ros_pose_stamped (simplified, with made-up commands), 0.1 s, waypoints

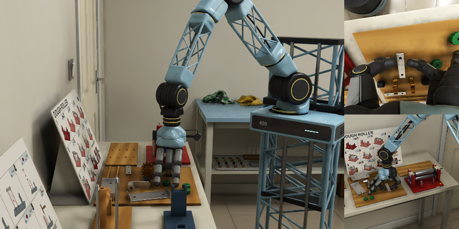R 657 -165 880, -1 0 -100, 86 51 -1, 24, tips 0 -25 158, 30 124 157, 0 22 160, -30 124 157. Base. Camera 1805 712 1404, -78 -59 -21, -61 79 2
pose: {position: {x: 0.6572, y: -0.1645, z: 0.8803}, orientation: {x: -0.493, y: -0.870, z: 0.001, w: 0.003}}
gripper: {position: 0.0237}
thumb: {thumb_x: 0.0000, thumb_y: -0.0250, thumb_z: 0.1583}
index: {index_x: 0.0303, index_y: 0.1243, index_z: 0.1570}
middle: {middle_x: 0.0000, middle_y: 0.0219, middle_z: 0.1601}
ring: {ring_x: -0.0303, ring_y: 0.1245, ring_z: 0.1569}
base: {forward: 0.0000, left: 0.0000, turn_left: 0.000}

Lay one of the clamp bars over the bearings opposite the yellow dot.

pose: {position: {x: 0.6573, y: -0.1646, z: 0.8799}, orientation: {x: -0.492, y: -0.870, z: 0.003, w: 0.001}}
gripper: {position: 0.0142}
thumb: {thumb_x: 0.0000, thumb_y: -0.0201, thumb_z: 0.1583}
index: {index_x: 0.0303, index_y: 0.1237, index_z: 0.1569}
middle: {middle_x: 0.0000, middle_y: 0.0168, middle_z: 0.1601}
ring: {ring_x: -0.0303, ring_y: 0.1249, ring_z: 0.1565}
base: {forward: -0.0008, left: 0.0000, turn_left: 0.000}
